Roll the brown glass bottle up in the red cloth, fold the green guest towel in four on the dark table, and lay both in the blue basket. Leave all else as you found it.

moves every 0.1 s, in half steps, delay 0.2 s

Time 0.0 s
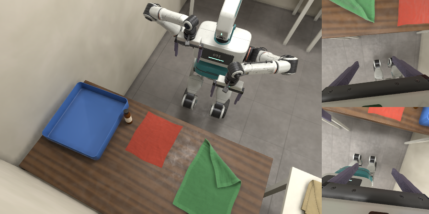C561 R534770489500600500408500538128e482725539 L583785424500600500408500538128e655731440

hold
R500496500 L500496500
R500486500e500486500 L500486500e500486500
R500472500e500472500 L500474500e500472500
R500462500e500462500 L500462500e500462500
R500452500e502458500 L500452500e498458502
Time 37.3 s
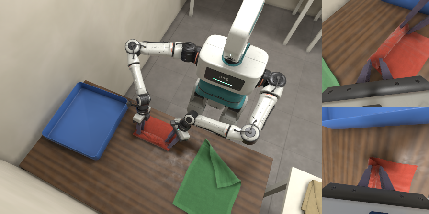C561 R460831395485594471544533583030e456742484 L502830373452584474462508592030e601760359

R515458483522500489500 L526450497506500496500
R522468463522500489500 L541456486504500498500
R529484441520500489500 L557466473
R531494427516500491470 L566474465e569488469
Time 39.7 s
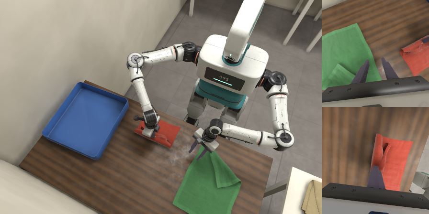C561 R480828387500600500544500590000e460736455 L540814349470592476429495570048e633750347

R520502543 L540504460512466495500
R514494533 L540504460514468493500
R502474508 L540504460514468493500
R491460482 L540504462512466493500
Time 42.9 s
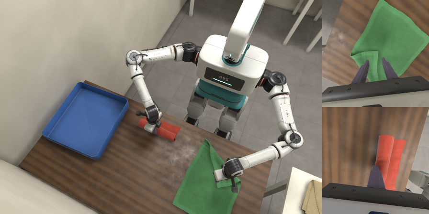C561 R483829394500600500547500588000e458736460 L573817317500600500403500478048e642751346

R522504543
R520506543 L500500500
R520506541
R520506539
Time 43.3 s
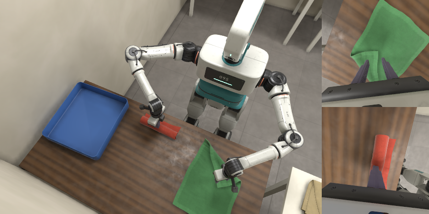C561 R488828403501600500547500588000e457735467 L573817317500600500403500478048e642751346

R518506537
R516502533
R509482522
R502458510
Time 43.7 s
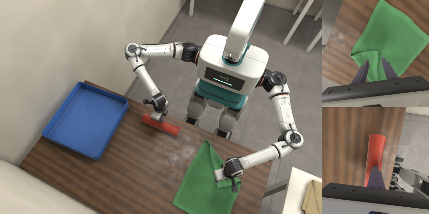C561 R492828411500600500547500588000e456736473 L573817317500600500403500478048e642751346

R500448500
R498454494e502480504
R498474494e502486498
Re502492496
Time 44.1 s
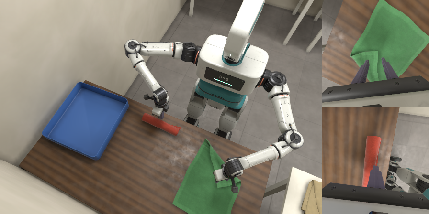C561 R493820414501600500547500588000e456735477 L573817317500600500403500478048e642751346

R500500500
hold
L500502500
L500518500500504500500
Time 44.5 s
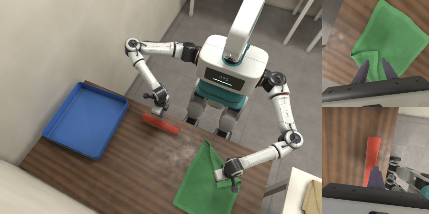C561 R493817413501600500547499588000e457733477 L573818317500600500403500478048e642751346

L500536500500510500500
L500558500500514500500
L500572498500516500500
L502566498500512500500
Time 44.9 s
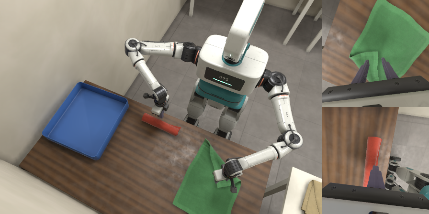C561 R493817413501600500547499588000e457732477 L573821317500600500402500481048e642752346

L500546500
L500528500
L500516500500502500484
L506508500
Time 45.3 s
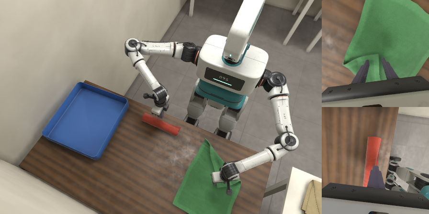C561 R493817413501600500547499588000e457733477 L573835317500600500401500489048e641758347

L510504502
L514502501
L516502501
L514502501500498500490
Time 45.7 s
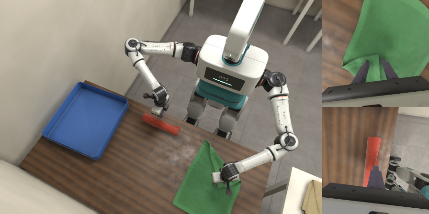C561 R493817413501600500547499588000e457732477 L574837317500600500400500490048e642759347

L514502503500498500490
L514502501500500500490
L514502501500500500490
L508502502500500500494
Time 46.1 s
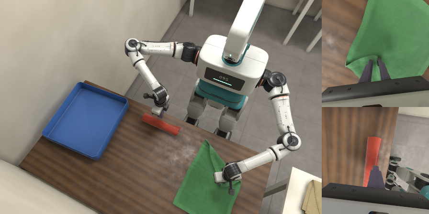C561 R493817413501600500547499588000e456733477 L577837317500600500401500489022e645759347

L504502500500500500494
hold
hold
R508500496500500500540 L504494502502498500500
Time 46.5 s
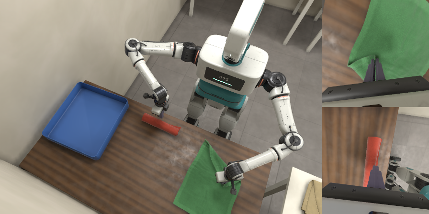C561 R493817413501600500547499588000e456733477 L579837318500600500401500489004e647759348

R522500489500500500540 L510486506500496500500
R541502480500500500540 L518472509500490500500
R559502473500500500540 L525458513500484500500
R578502464 L535452518500478500500
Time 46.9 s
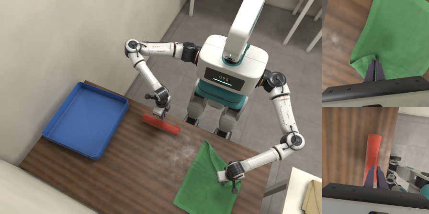C561 R496817412501600500547500588021e457732474 L581835319500600500401500487004e648758348

R592502458500502500500 L543454524500474500500
R598504455e537484392 L549464530502468500500
R598504455e545486396 L552472534502466500500
R598502455e555492399 L554482536500466500500
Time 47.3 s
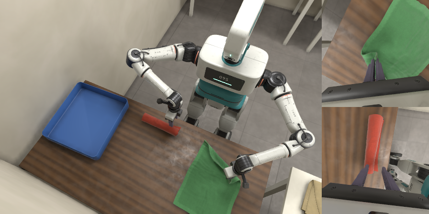C561 R514818403500600501547499588050e461729456 L589825323500600500405500470004e658754349

R598502455e560496407 L552492536500466500500
R598502455498502498500 L550506538502464500500
R596504456 L548516538502464500500
R596504454 L546522538502466498500
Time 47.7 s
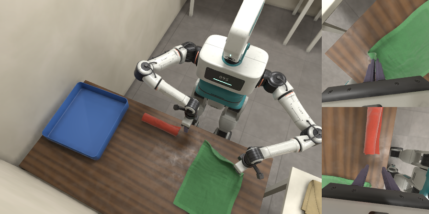C561 R536818394500600501548499588050e473727433 L600822331500600499416499446004e671752353

R594502456 L544526538502466498500
R582502462 L540532538500468500500
R567502469 L536536536500470500500
R547502478500502500500 L530534533502474500500
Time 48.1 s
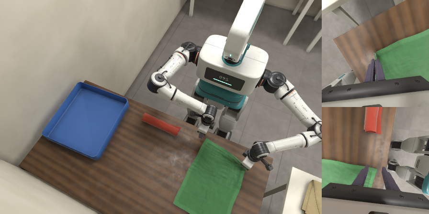C561 R557819384500600501548499587050e490729416 L610827340500600500433500425004e681753358

R527500487 L525530527500478500500
R512500493 L517522521500484500500
L511512514500490500500
R500500500 L504506506
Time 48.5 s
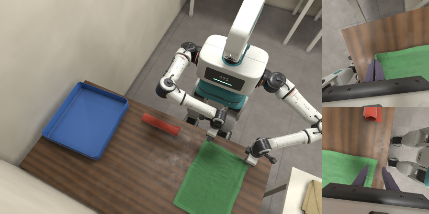C561 R566819380500600501549499587050e500731410 L616834346500600500449500414004e688755363

L502502500
hold
hold
R500516498e504500498
R500536496
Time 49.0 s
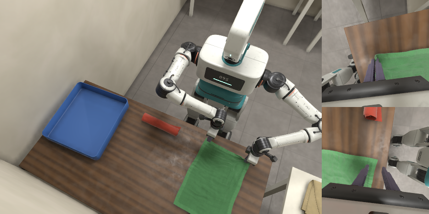C561 R566819380500600501549499587050e500731410 L617835347500600500451500413004e690755364

R502556492
R502570490
R500562494
R500544498
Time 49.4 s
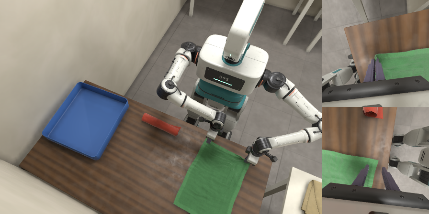C561 R566827379500600501549499587050e502734408 L617835347500600500451500413004e689755364

R500528498
R500516500
R500506500
R500504500
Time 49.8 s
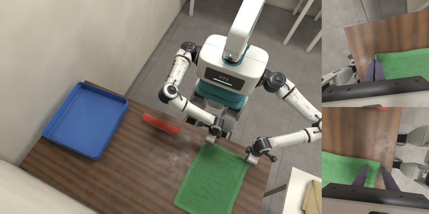C561 R566837378500600501549499587050e504740407 L617835347500600500451500413004e689755364

hold
R500504500500500500460
R500504500500500498460
R500502500500498498460
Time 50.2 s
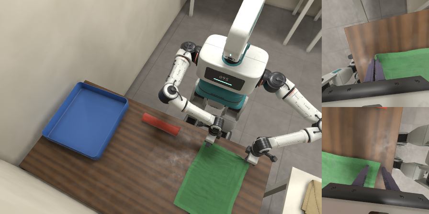C561 R566838378500600500549500587050e504741407 L617835347500600500451500413004e689755364

R500504502502498500460
R500504504502500500500
hold
hold
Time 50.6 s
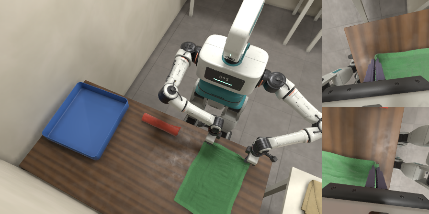C561 R566838378500600500549500587005e503741407 L617835347500600500451500413004e689755364

hold
R500498500 L500494498
R498492498500500500500 L498488496
R496480494498500502500 L498478494498500500500
R493466488 L496468492496498502500
